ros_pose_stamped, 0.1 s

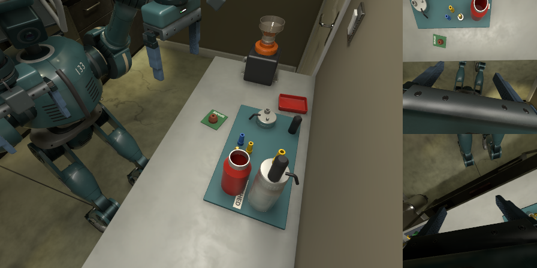R 315 -155 1146, 0 0 -100, 0 100 0, 110. L 478 112 1226, 0 0 -100, 0 -100 0, 110. Base. Camera 772 -212 1502, -37 52 -77, 81 58 0
right_pose: {position: {x: 0.3154, y: -0.1550, z: 1.1456}, orientation: {x: 0.000, y: 1.000, z: 0.000, w: 0.000}}
right_gripper: {position: 0.1100}
left_pose: {position: {x: 0.4779, y: 0.1122, z: 1.2264}, orientation: {x: 1.000, y: 0.001, z: 0.001, w: 0.000}}
left_gripper: {position: 0.1100}
base: {forward: 0.0000, left: 0.0000, turn_left: 0.000}

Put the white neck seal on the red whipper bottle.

right_pose: {position: {x: 0.3161, y: -0.1550, z: 1.1453}, orientation: {x: 0.000, y: 1.000, z: 0.000, w: 0.000}}
left_pose: {position: {x: 0.4786, y: 0.1121, z: 1.2260}, orientation: {x: 1.000, y: 0.001, z: 0.001, w: 0.001}}
base: {forward: 0.0066, left: 0.0303, turn_left: -0.122}
